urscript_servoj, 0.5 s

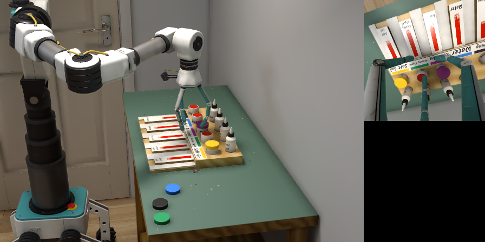R joints 82 61 -77 107 86 -95 -3, 572 -342 94, 0 0 -100, 66 75 0, 67, tips 0 -39 199, 33 19 199, -36 22 201. Torso joints 325. Base. Camera 410 -1889 842, 8 90 -43, 100 -9 -1
servoj([1.4369, 1.0562, -1.3452, 1.8656, 1.4938, -1.6570, -0.0566])
rq_move(157)
set_thumb([0.000, -0.039, 0.199])
set_index([0.033, 0.019, 0.199])
set_middle([-0.036, 0.022, 0.201])
set_torso([0.325])
set_base([0.000, 0.000, 0.0000])

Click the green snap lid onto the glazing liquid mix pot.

servoj([1.4102, 1.2664, -1.3614, 1.8193, 1.5017, -1.5947, -0.3980])
rq_move(159)
set_index([0.034, 0.020, 0.199])
set_middle([-0.034, 0.020, 0.199])
set_torso([0.326])
set_base([0.000, 0.000, -0.0001])
